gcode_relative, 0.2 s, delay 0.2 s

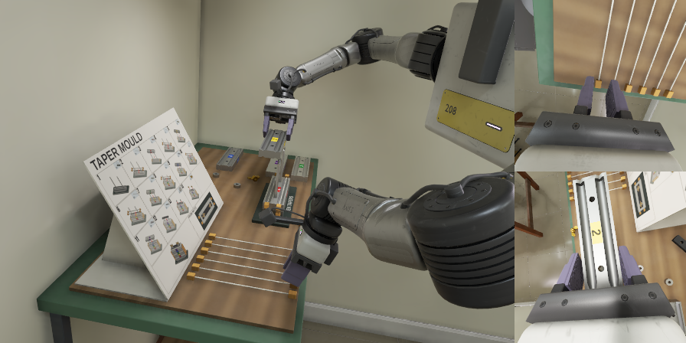R 363 -403 212, 25 66 -71, 93 -36 0, 56. L 425 44 69, 32 -12 -94, -36 -93 0, 23. Base. Camera 658 657 542, -21 -90 -38, -98 19 8

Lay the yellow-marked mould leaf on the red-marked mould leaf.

T1 G91 G1 X-5.8 Y1.6 Z-1.9 A0.0 B0.0 C0.0 S45.8
